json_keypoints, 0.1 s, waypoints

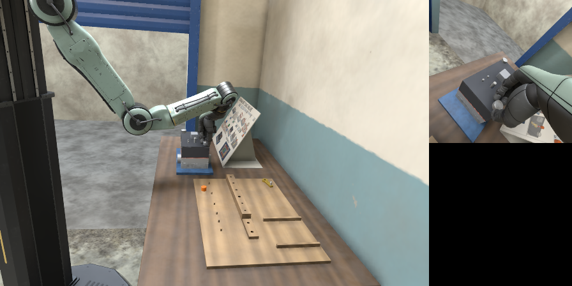R 456 386 939, 0 0 -100, -60 80 0, 19, tips 19 34 149, 31 71 151, 8 72 150, -13 48 80. Base. Camera 748 -782 1343, -20 92 -32, 97 23 7
{"arm": {"points": [456.3, 386.3, 1059.2, 467.7, 370.7, 939.2, 444.5, 401.9, 939.2], "thumb": [19.4, 33.8, 148.8], "index": [31.3, 71.3, 150.8], "middle": [8.2, 72.4, 150.3], "ring": [-13.4, 48.2, 79.5]}, "base": [0.0, 0.0, 0.000]}

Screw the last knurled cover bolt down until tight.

{"arm": {"points": [457.0, 385.7, 1058.5, 463.0, 376.7, 938.5, 450.6, 394.6, 938.5], "thumb": [20.4, 46.8, 145.8], "index": [29.3, 65.3, 147.8], "middle": [8.2, 69.4, 147.3], "ring": [-13.3, 48.3, 76.5]}, "base": [0.0, -0.1, 0.001]}
